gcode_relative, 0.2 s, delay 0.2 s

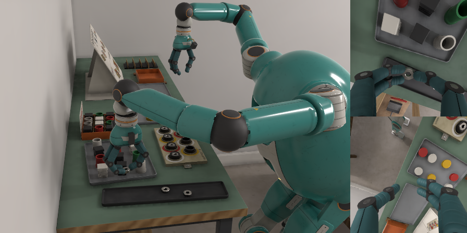R 325 -424 173, 1 1 -100, 89 46 2, 35, tips 0 -27 146, 12 25 146, -12 25 146. L 605 142 58, 4 2 -100, -95 -31 -4, 15, tips 0 17 129, 12 -14 131, -12 -15 131. Base. Camera 665 1119 651, -18 -90 -40, -98 19 2

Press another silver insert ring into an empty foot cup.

T1 G91 G1 X0.0 Y0.0 Z0.0 A0.0 B0.0 C0.0 S34.9
T2 G91 G1 X-29.8 Y-37.9 Z0.5 A0.0 B0.0 C0.0 S0.3
